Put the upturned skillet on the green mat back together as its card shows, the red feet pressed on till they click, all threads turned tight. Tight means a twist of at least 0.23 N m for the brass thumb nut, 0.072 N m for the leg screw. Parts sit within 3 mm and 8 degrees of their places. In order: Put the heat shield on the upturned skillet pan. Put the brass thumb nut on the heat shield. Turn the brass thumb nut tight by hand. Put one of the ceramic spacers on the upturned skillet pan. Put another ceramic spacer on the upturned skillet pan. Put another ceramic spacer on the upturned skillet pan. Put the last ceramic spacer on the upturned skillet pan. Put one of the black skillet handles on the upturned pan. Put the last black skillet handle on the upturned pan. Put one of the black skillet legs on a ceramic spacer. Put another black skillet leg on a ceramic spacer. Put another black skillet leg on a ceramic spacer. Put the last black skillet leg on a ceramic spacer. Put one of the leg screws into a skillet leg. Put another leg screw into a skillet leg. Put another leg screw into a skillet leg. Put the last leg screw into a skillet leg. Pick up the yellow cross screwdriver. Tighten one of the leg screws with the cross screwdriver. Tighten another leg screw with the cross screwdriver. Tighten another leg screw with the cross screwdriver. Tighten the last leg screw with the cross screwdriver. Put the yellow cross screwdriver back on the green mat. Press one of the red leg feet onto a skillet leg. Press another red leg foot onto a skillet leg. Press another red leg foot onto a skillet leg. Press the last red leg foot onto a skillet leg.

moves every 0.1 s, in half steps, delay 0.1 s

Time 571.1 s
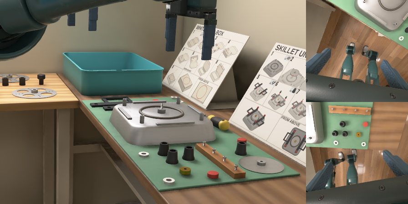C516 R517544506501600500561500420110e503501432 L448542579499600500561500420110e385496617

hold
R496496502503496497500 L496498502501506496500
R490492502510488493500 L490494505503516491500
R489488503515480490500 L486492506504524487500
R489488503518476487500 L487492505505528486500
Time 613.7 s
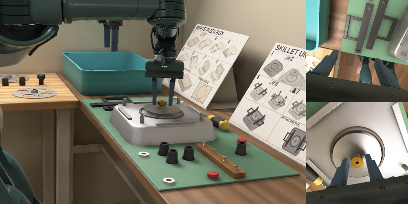C516 R508594589501600499401501487036e504520517 L462566652500600500536500407080e393515681

R500500500499384501500
R500502500499382501500
R500500500500382500500e500496500
R500500500500384500500
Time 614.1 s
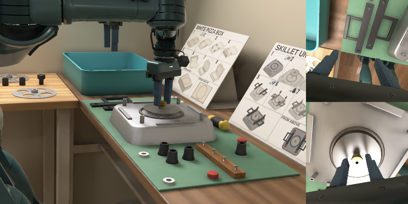C516 R508594589501600499446500416036e504521516 L462566652500600500536500407080e393515681

R500500500500384500500
R500502500499384501500
R501498501500382500500
R501498501500390500464
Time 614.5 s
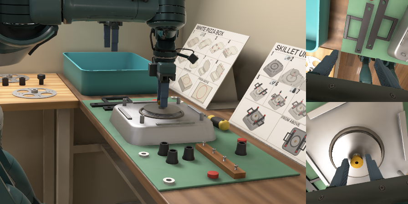C516 R508594589501600500529500404036e504521516 L462566652500600500536500407080e393515681

R500500500500432500500
R500502500500476500500
hold
R500502500500508500500
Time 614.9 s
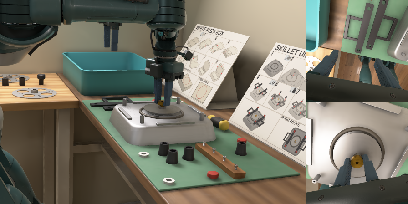C516 R508594589501600501574500432026e504522515 L462566652500600500536500407080e393515681

R500502500500550500500
R500502500500594500500
R500502500500616500500
R500502500500620500500e500492503
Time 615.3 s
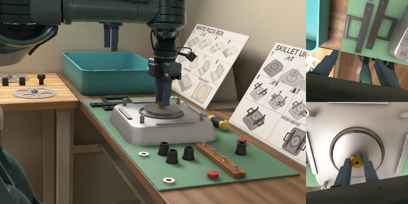C516 R508594589501600500546500411025e504522516 L462566652500600500536500407080e393515681

R500502500500618500500
R500502500500618500500
R500502500500618500500
R500502500500620500500
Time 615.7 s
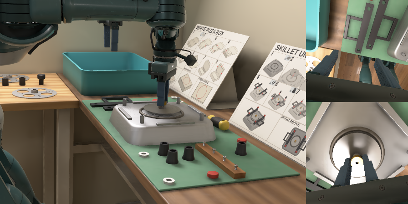C516 R508594589501600500460500408025e504520516 L462566652500600500536500407080e393515681

R500502500500620500500
R499502501500620500500e499492504 Le500502500
R499502501500620500500
R500502503500620500500
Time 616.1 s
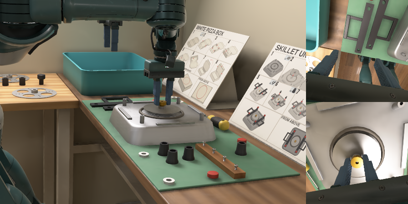C516 R508594589500600499404500473025e504520516 L462566652500600500536500407080e393515681

R501502501500620500500
R501502501500618500500
R501502501500618500500
R501502501500620500500e499488501
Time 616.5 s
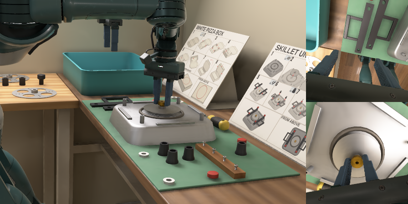C516 R507594589500600500418500557025e504519517 L462566652500600500536500407080e393515681

R501502501500620500500
R501502501500620500500
R501500501500620500500
R503500500499620499500
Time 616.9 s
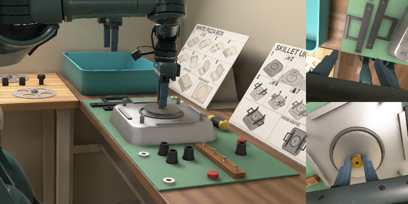C516 R507594589499600500492500600025e504517517 L462566652500600500536500407080e393516681

R503500500499620499500
R500500500500612500500
R500500500500574500500
hold
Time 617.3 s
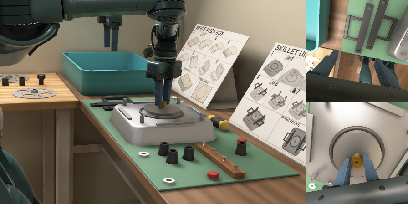C516 R508594589500600501570499571027e504515517 L462566652500600500536500407080e393516681

R500500500500506500500
hold
hold
R500500500500518500500
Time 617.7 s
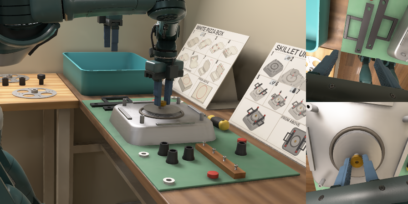C516 R508594589500600501579500562026e503515517 L462566652500600500536500407080e393516681

R500500500500534500500
R500500500500528500500
hold
hold
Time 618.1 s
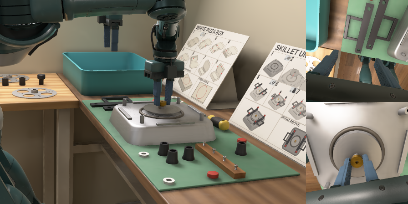C516 R508594589500600501587499549026e503515517 L462566652500600500536500407080e393516681

R500500500500502500511
hold
hold
hold
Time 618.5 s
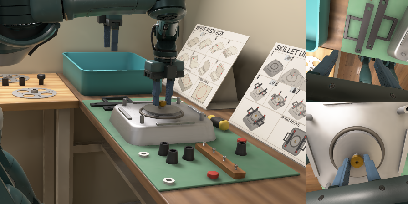C516 R508594589500600501588499548035e503515517 L462566652500600500536500407080e393516681

R500496500
R500478494
R497460483500498500506
R491456445500488500500
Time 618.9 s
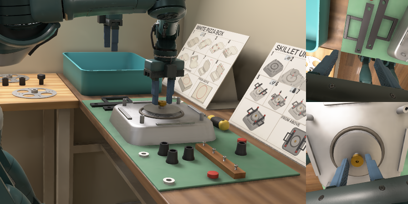C516 R507593589500600501588499548037e504514517 L462566652500600500536500407080e393516681

R482464404500476500500
R479478382500466500500e506468388
R477490378500462500500e497476385
R476500376499460501500
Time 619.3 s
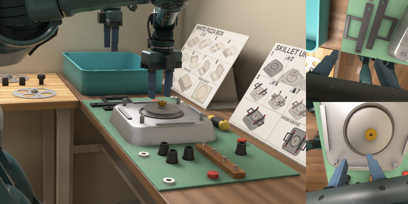C516 R504585571501600501579499561043e505507499 L462566652500600500536500407080e393516681

R476508376497460500500
R474520378497460500500
R478536386499462501500
R483558410499470501500
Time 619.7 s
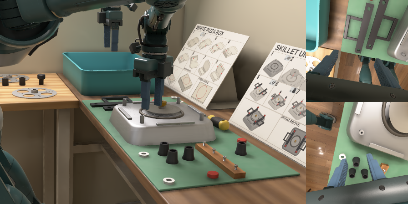C516 R499586545501600501558499581043e501506474 L462566652500600500536500407080e393516681

R488572440499482501500e487530461
R493564469497492500500
R498546490
R499524499
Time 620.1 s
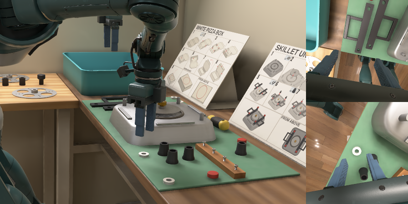C516 R497600531500600500545500589043e498512463 L462566652500600500536500407080e393515681

R500506500500500500500
hold
hold
R501518501
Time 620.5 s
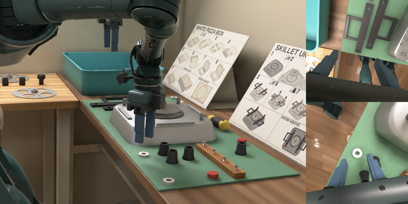C516 R497602531501600500545500589043e498514464 L462566652500600500536500407080e393516681

R501534501e504526504
R500542500e503540500
R501540499
R500530500
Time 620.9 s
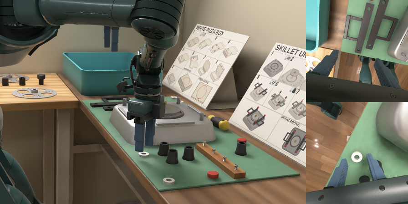C516 R497610531500600500545500589043e499519464 L462566652500600500536500407080e393516681

R500518500
R500508500
R500504500
hold
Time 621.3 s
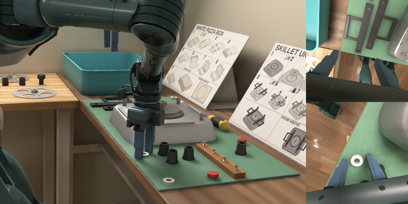C516 R497613531501600500545500589043e499522465 L462566652500600500536500407080e393516681

R500500500500500500460
R500500500500500500460
R500500500500500500460
hold
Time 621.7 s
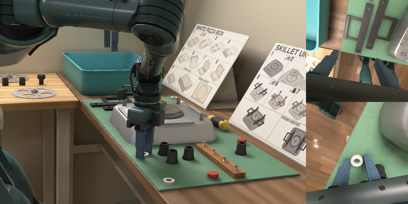C516 R497613531501600500545500589027e500522465 L462566652500600500536500407080e393516681

hold
hold
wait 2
R500478506
R499454516
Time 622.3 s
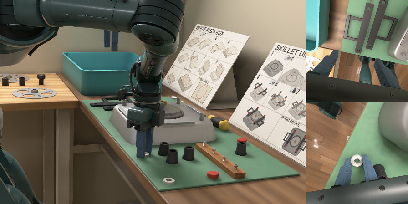C516 R497613531500600500545500589024e500522465 L462566652500600500536500407080e393516681

R496432540500496500500
R492420564500494500500
R493416581500492500500e519456570
R492420588500492500500e518454577
